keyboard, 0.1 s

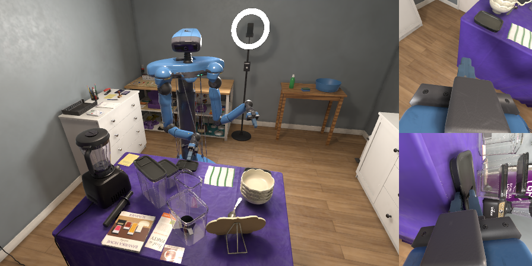R -98 995 1324, -23 31 -92, -7 -95 -30, 18. L 437 864 1591, 14 48 -87, -99 0 -16, 0. Base. Camera 1017, -1 50 87, 100 2 0

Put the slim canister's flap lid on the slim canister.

R> x18
